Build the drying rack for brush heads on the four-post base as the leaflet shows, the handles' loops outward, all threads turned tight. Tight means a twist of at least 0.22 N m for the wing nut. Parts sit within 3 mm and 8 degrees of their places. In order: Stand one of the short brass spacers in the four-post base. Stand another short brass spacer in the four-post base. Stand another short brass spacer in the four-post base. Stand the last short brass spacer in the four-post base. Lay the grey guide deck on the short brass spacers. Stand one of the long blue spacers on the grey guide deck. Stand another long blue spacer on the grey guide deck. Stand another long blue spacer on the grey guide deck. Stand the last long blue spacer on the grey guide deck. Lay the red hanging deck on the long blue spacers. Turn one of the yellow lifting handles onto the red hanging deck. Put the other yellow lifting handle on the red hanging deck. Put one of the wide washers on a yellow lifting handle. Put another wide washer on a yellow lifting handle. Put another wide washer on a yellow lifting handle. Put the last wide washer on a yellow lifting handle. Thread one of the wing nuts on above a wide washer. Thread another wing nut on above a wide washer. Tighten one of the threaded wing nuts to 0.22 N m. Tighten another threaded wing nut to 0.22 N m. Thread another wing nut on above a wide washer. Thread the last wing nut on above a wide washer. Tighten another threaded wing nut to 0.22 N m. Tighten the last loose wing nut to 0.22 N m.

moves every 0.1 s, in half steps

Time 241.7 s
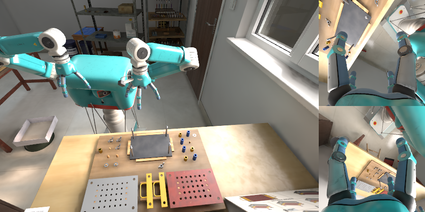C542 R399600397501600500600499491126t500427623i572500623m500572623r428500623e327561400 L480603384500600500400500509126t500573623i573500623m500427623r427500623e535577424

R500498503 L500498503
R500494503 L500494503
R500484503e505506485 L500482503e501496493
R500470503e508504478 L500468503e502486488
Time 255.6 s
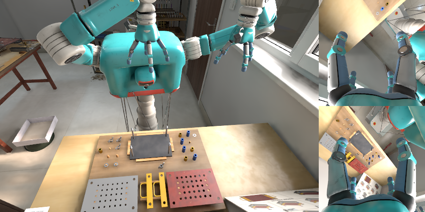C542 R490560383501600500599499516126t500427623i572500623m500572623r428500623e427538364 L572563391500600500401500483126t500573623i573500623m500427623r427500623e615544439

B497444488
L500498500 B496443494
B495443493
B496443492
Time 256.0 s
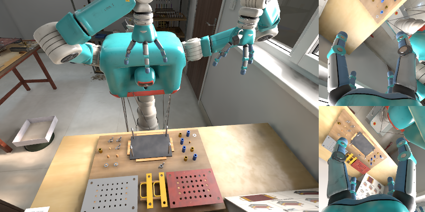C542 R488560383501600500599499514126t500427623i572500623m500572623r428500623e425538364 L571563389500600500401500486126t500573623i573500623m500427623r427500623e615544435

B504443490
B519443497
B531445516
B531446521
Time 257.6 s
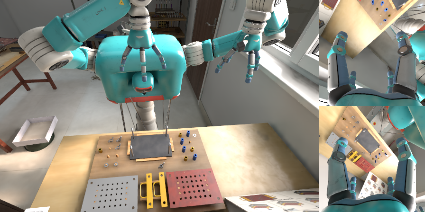C542 R487560369501600500599499513126t500427623i572500623m500572623r428500623e424538351 L570563374500600500401500487126t500573623i573500623m500427623r427500623e614544420

R463544489t500512500i488500500m500488500r512500500e441496492 L470548500500488500500t500488500i488500500m500512500r512500500
R444562480t500511500i489500500m500489500r511500500e418498492 L454568497500486500500t500489500i489500500m500511500r511500500
R436574479t500509499i490500499m500490499r510500499e414510491 L446580496500484500500t500491499i489500499m500511499r511500499
R434578478500500502500t500506500i490500500m500490500r510500500e419530486 L446586498498482502500t500494500i489500500m500511500r511500500
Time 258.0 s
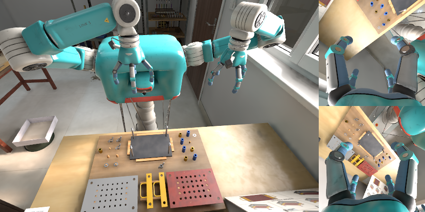C542 R477573365501600500599499513107t500440623i560500624m500560624r440500624e408538349 L561577373501600500403501477106t500560623i560500623m500440623r440500623e615546417

R435580476t500505500i489500500m500489500r511500500 L446588496500480502500t500495500i489500500m500511500r511500500
R435580474502500500500t500505500i488500500m500488500r512500500 L446588496500480500500t500495500i488500500m500512500r512500500
R435580475t500506500i489500500m500489500r511500500 L446588496500480500500t500494500i488500500m500512500r512500500
R437580477t500508500i489500500m500489500r511500500 L448586499498480500500t500492500i488500500m500512500r512500500
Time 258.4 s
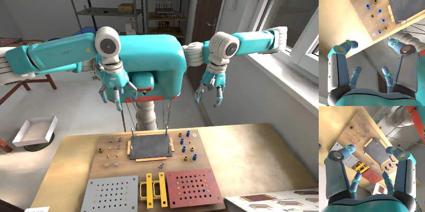C542 R463591359501600501599499513087t500447623i547500623m500547623r453500623e392550346 L549597372500600500407500462086t500553623i546500623m500454623r454500623e613550407

R437578477t500508500i488500500m500488500r512500500 L448588499498480500500t500491500i488500500m500512500r512500500
R437578475t500509500i488500500m500488500r512500500 L448588499500480502500t500491500i488500500m500512500r512500500e475530438
R437580475t500508500i488500500m500488500r512500500 L448588497500480502500t500492500i488500500m500512500r512500500e471534437
R437580477t500511500i487500500m500487500r513500500 L448588497500482500500t500489500i488500500m500512500r512500500e463542432
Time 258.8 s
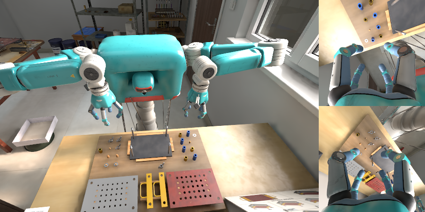C542 R449609353501600500599499513064t500457623i534500624m500534624r466500624e376561349 L538617371500600500414500449062t500543623i533500623m500467623r467500623e607557394

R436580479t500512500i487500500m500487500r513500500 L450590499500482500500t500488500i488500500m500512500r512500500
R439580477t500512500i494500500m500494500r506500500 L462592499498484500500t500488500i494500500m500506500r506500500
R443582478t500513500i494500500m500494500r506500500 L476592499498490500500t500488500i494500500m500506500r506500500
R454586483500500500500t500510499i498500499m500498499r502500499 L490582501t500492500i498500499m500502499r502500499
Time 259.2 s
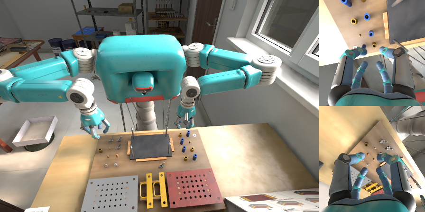C542 R435627348500600500599499513040t500471623i524500624m500524624r476500624e363572355 L529637371500600500420500440039t500529623i523500623m500477623r477500623e600569382

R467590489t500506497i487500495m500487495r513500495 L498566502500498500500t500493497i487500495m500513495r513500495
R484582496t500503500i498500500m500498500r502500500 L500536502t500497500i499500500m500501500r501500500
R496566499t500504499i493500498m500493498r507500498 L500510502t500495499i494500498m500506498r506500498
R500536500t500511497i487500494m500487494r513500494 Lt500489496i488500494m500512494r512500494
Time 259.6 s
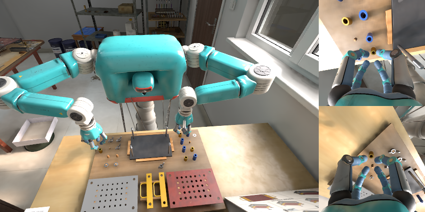C542 R431646346500600500599500513026t500478622i517500622m500517622r483500622e359581357 L529647371500600500421500439026t500522623i517500622m500483622r483500622e599576380

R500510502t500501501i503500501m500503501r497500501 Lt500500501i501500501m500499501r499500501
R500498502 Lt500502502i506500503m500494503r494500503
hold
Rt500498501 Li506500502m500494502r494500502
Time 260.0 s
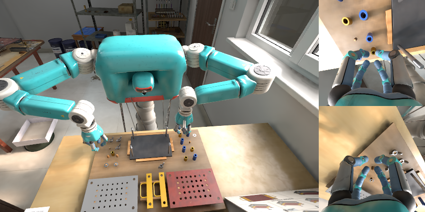C542 R431647346500600500599500513026t500480623i518500622m500518622r482500622e360583357 L529647371500600500421500439025t500521623i518500623m500482623r482500623e599576380

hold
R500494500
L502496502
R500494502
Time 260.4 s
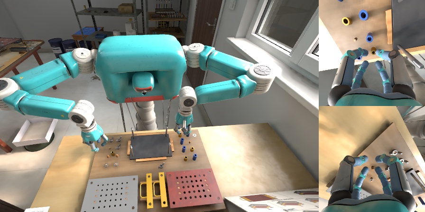C542 R431647346500600500599500513028t500479623i520500623m500520623r480500623e360582357 L529647371500600500421500439028t500521624i520500623m500480623r480500623e599576380

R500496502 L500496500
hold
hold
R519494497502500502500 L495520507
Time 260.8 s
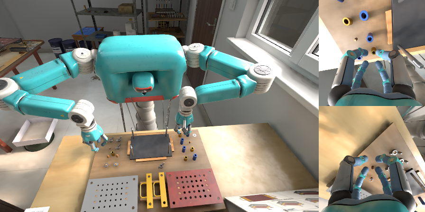C542 R431647346500600500599500513028t500479623i520500623m500520623r480500623e360582357 L529646371500600500421500439028t500521624i521500623m500480623r480500623e599576380

R540490491 L490540513500500502500
R559490486503500505500 L495546509e493530495
R565492485505500507500 L499540504
R552502489 L500522502498500500500
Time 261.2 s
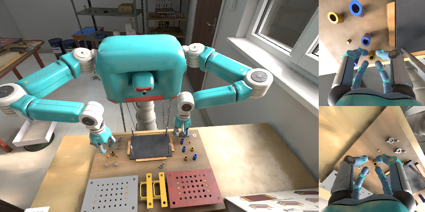C542 R442645343497600503599503513028t500479623i520500623m500520623r480500623e372584349 L528656372499600500421500439028t500521624i521500623m500480623r480500623e598582379

R533512493502500502500 L500506502
R514510498502500502500
hold
hold
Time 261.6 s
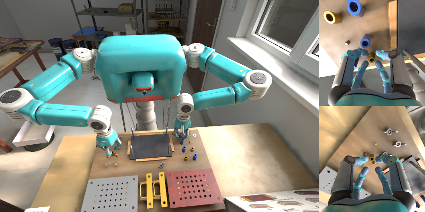C542 R447647342495600505599504513028t500479623i520500623m500520623r480500623e377586347 L528657372500600499421499439028t500521624i521500623m500480623r480500623e598583379

hold
R501516504498500500500 Lt500495500i496500500m500504500r505500500
R503536505 Lt500494500i495500500m500505500
R501542504 Lt500494500i495500500m500505500r505500500
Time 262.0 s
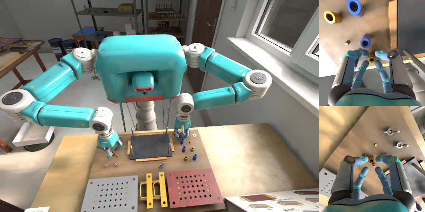C542 R447652343495600504599504513028t500479623i520500623m500520623r480500623e378588347 L528657372500600500421499439023t500518624i518500623m500482623r482500623e598583379

R502536502 Lt500494500i494500500m500506500r506500500
R500520502 Lt500494500i494500500m500506500r506500500
Lt500494500i494500500m500506500r506500500
Lt500499499i499500499r506500499
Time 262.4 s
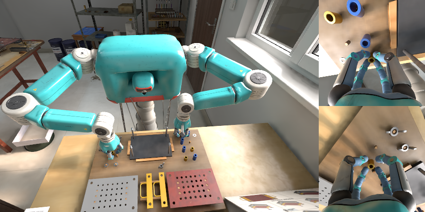C542 R447657343495600504599504513028t500479623i520500623m500520623r480500623e378591347 L528657372500600499421499439013t500513625i514500624m500486624r487500624e598583379

L500494500t500495497i493500497m500506497r506500497
L498474498t500490494i487500493m500512493r511500493
L493448491t500486492i481500489m500518489r516500489
L482432471t500488494i484500491m500515491r514500492
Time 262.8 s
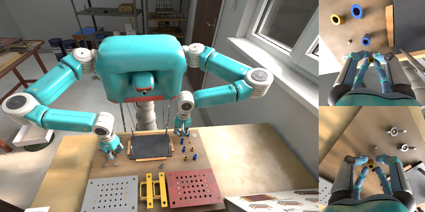C542 R447657343495600504599504513028t500479623i520500623m500520623r480500623e378591347 L527651371500600499421499439011t500512623i513500624m500488623r489500623e598579379

L471428451i484500491r513500493
L462432440
L459438436i484500491
L457442431
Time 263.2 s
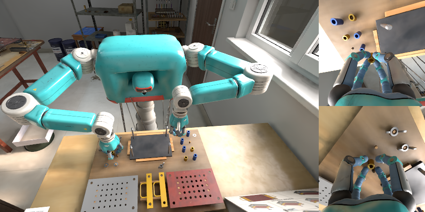C542 R447657343495600504599504513028t500479623i520500623m500520623r480500623e378591347 L520637359500600500421500439011t500512624i513500623m500488623r489500623e590571374

L457448431i483500491m500516491r514500492
L465466445r515500492
L475482460t500488493i483500490
L487492480t500487493m501517490r515500491
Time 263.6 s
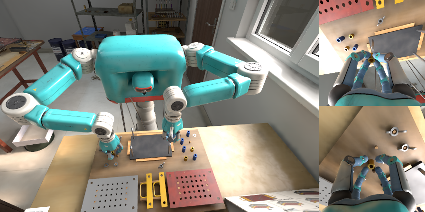C542 R447657343495600504599504513028t500479623i520500623m500520623r480500623e378591347 L512630346500600500421500439010t500512624i513500623m500488623r489500623e582568368

hold
hold
hold
hold
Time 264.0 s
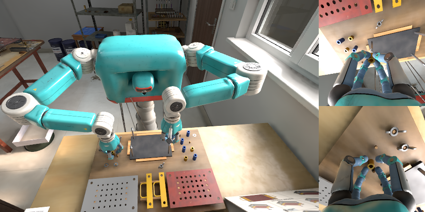C542 R447657343495600504599504513028t500479623i520500623m500520623r480500623e378591347 L512630345500600500421499439010t500512623i513500623m500488623r489500623e581568368

Rt500505500i496500500m500496500r504500500 L500512502e502502500
L500522502e496510497
Rt500505500i495500500m500495500r505500500 L500522502e496510497
Rt500505500i495500500m500495500r505500500 L500522502
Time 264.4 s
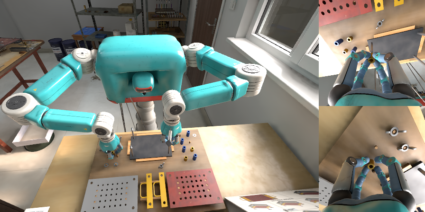C542 R447657343495600504599504513020t500484623i517500623m500517623r483500623e378591347 L512634345500600500421500439010t500512623i513500623m500488623r489500623e581570368

Rt500505500i495500500m500495500r505500500 L500538502
Rt500505500i495500500m500495500r505500500 L502558502
Rt500502500i495500500m500495500r505500500 L500570502
R500494502t500503498i497500498m500496498r504500498 L500570502
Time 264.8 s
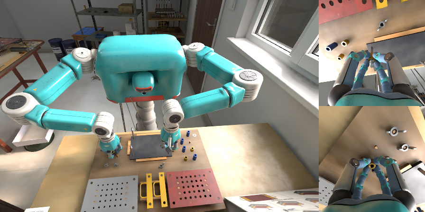C542 R447657343495600504599504513013t500487624i513500624m500514624r486500624e378591347 L512645345500600500421500439010t500512623i513500623m500488623r489500623e580577367

R500476502t500507495i491500494m500490494r510500494 L500554502
R504452501t500512493i485500490m500484490r516500490 L500536502
R518430499i484500491m500483490r517500490 L500516502
R533420497m500484491r516500491
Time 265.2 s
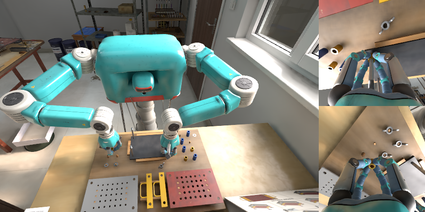C542 R449648343495600504599504513011t500488623i512500622m500512623r488500623e379587346 L512654345500600500421499439010t500512623i513500623m500488623r489500623e579582367

R549422493i485500492
R562432491
R572442490
R574452490
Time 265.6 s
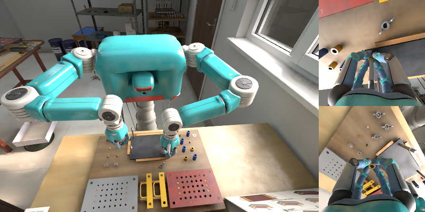C542 R461633341495600504599504513011t500488623i512500622m500512623r488500623e391580342 L512654345500600499421499439010t500512623i513500623m500488623r489500623e579582367

R562472493
R543490496
R520498499
hold
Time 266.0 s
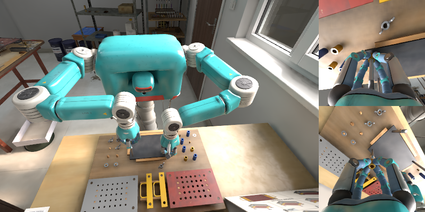C542 R471630339495600504599504513011t500488623i512500622m500512623r488500623e401578340 L512654345500600499421499439010t500512623i513500623m500488623r489500623e579582367

R500496502 Lm501517490r515500492
R500496502 Lm501517490
R500498502 Lt500491495i487500493m501513493r511500494
R499510504 Lt500497499i495500498m500505498r504500498
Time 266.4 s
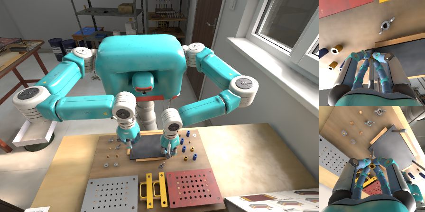C542 R472630339495600504599504513011t500488623i512500622m500512623r488500623e401578340 L512654345500600499421499439010t500512623i513500623m500488623r489500623e579582367

R499520506 Lt500501500i501500500m500499500r499500500
R499522506498500500500 L500496502502500500500t500502500i502500500m500498500r498500500
R499522504 L500492502t500503500i503500500m500497500r497500500
R500538502 L500470502500500500500t500504500i504500500m500496500r496500500
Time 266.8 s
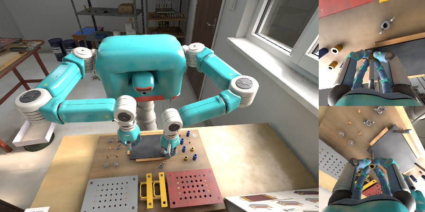C542 R471635340495600503599504513011t500488623i512500622m500512623r488500623e401581340 L512654346499600500421500439015t500514624i515500624m500486623r486500623e579582367

R500556500 L500440502t500507500i507500500m500493500r493500500
R500568500 L500418500t500505499i505500500
R500570500e499536504 L504412503m500496500
R500556500e504524503 L527430506
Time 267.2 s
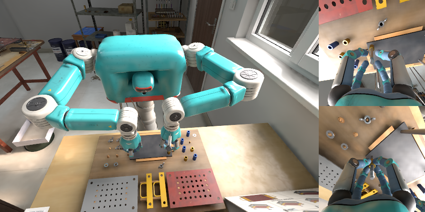C542 R471649340495600503599504513011t500488623i512500622m500512623r488500623e401589341 L512639346500600500421500439027t500520623i521500623m500480623r480500623e581573368

R500534500e502518502 L555458512
R500514500 L575496515
L584524518
L586540518
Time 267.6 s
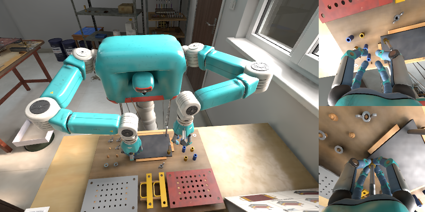C542 R471654340495600503599504513011t500488623i512500622m500512623r488500623e402592341 L527637348499600500421500439028t500520623i521500623m500479623r480500623e594571376

L579546515e554510546
L559544512e539512536
L537534507e525516524
L518520505e509510509
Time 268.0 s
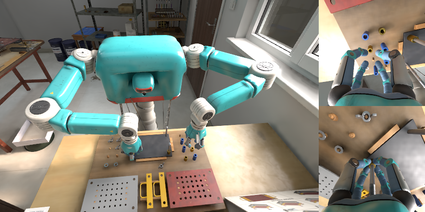C542 R471654340495600503599504513011t500488623i512500623m500512623r488500623e401592341 L540646351499600500421499439028t500520623i521500623m500479623r480500623e603574384

hold
hold
hold
L500518502
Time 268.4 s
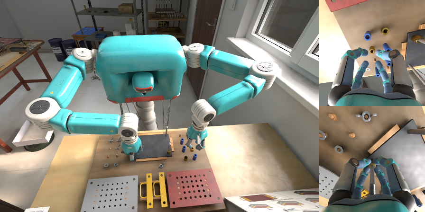C542 R471654340495600503599504513011t500488623i512500623m500512623r488500623e402592341 L541647351499600500421500439028t500520623i521500623m500479623r480500623e603574384

L498538500
L500544500
L500536500
L500520502
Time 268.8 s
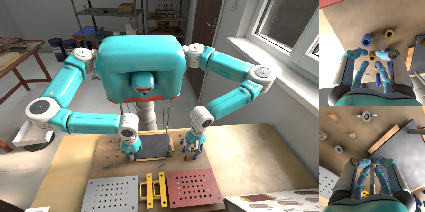C542 R471654340495600503599504513011t500488623i512500623m500512623r488500623e402592341 L541656351499600500421500439028t500520623i521500623m500479623r480500623e602580383

hold
hold
hold
Rt500505498i492500496m500492496r508500496 Lt500495500i494500500m500506500r505500500
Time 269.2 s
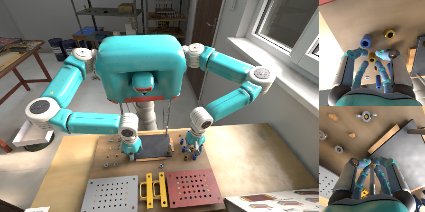C542 R471654340495600503599504513011t500488623i512500623m500512623r488500623e402592341 L541657351499600500421499439028t500520623i521500623m500479623r480500623e602580383

Rt500499500i499500500m500499500r501500500
R500496502t500499500i501500500m500501500r499500500 Li494500500r505500500
R500490502t500497500i503500500m500503500r497500500 Lt500495500i494500499m500506499r506500499
R500466502t500497499i503500499m500504499r496500499 Li494500500m500506500r505500500
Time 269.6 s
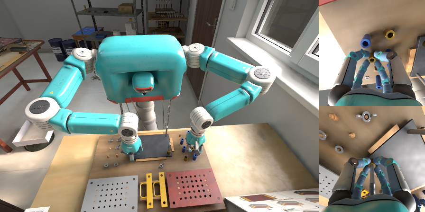C542 R471654340495600503599504513015t500486623i514500623m500514623r486500623e401591341 L541657351499600500421499439017t500515623i515500624m500485623r485500623e602580383

R500436502t500494500i506500500m500506500r493500500 Lt500495500i494500500m500506500r505500500
R500412502 Lt500499499i497500498m500503498r502500499
R493404503 L498494502t500494497i491500495m500509495r509500495
R465420507500500498500t500498500m500502500 L493470503t500490494i485500491m500515491r515500491
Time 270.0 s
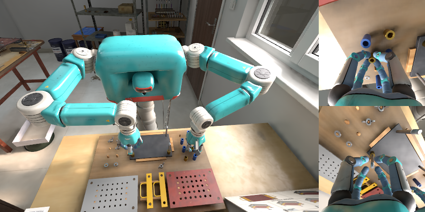C542 R471637340496600503599504513026t500481623i519500623m500519623r480500623e400582340 L541656351499600500421500439013t500514623i513500623m500488623r487500623e602580383

R430444512498500498500i501500500 L483442506t500489493i484500490m500516490r516500490
R405468517498500498500 L452432511t500490494m500515491r515500491
R396482518498500498500 L423434515
R396492518498500498500 L409446517r514500492
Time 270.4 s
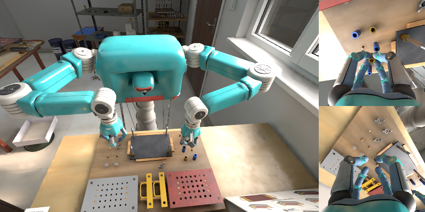C542 R453629343498600502599502513027t500480623i520500623m500520623r480500623e381578345 L531644353499600500421499439011t500512622i512500623m500489623r488500622e598575379

R396496518498500498500e394480552 L402454520e431480448
R396498520498500498500e394482562 L398462522e422480449
R398498518499500496500e399482572 L396466524
R417500514 L396470522
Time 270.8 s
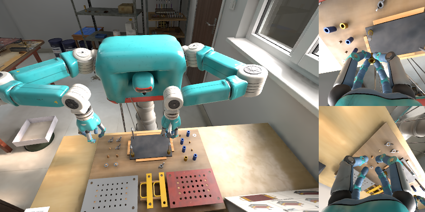C542 R430629346500600500599500513027t500480623i520500623m500520623r480500623e358574358 L509636357500600500421500439011t500512622i512500622m500489623r488500622e581571368

R438498511 L396472522
R467498507500500500500 L396476522
L394478523
L394480521
